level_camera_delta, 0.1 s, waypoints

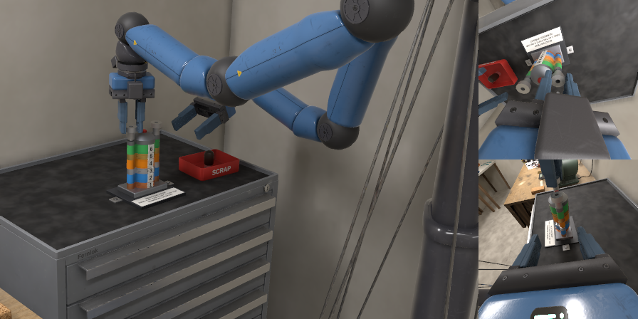R -89 565 1737, -62 42 -66, -73 0 69, 72. L -214 532 1618, 0 100 0, -95 0 -33, 27. Base. Camera 705, 2 35 94, 100 -6 0

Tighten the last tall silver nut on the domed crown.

R499500500500502500500 L500499501500501500489 B500500500
